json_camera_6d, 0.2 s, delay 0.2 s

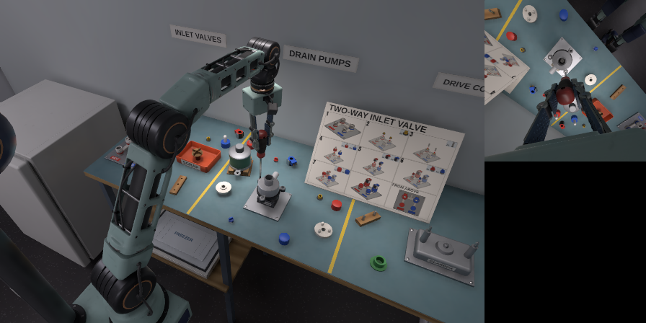R 59 -64 991, 3 74 68, -85 37 -37, 31. Base. Camera 868, -2 -74 -68
{"arm": {"position": [0.059, -0.064, 0.991], "rotation": [0.522, 0.566, -0.638, -0.853, 0.373, -0.366], "gripper": 0.031}, "base": [0.000, 0.000, 0.000]}

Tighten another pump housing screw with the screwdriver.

{"arm": {"position": [0.057, -0.063, 0.992], "rotation": [-0.353, 0.634, -0.688, -0.935, -0.216, 0.281], "gripper": 0.000}, "base": [0.000, 0.000, 0.000]}
